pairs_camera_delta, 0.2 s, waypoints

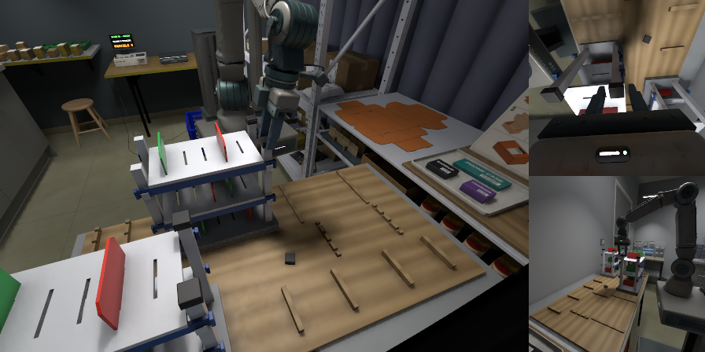R 7 -86 553, -19 80 56, 33 59 -73, 42. Base. Camera 1420, -1 -78 -63

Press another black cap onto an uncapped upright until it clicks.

position x=+0 y=+0 z=+0 rotation rx=+0.0 ry=-0.2 rz=+0.1
